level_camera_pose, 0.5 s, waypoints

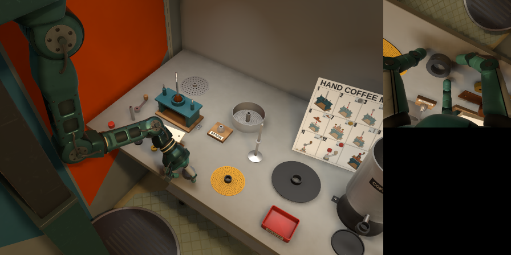R -51 1005 658, 20 98 6, -72 10 69, 68, tips 0 -51 152, 24 14 151, -42 24 152. Base. Camera 1774, -2 75 66, 100 2 0
R487751414520598506428510569068t500500500i500500500m500500500 B500500500

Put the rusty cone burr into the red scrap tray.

R487744416520598509423510563054t500511500i497498501m507496500
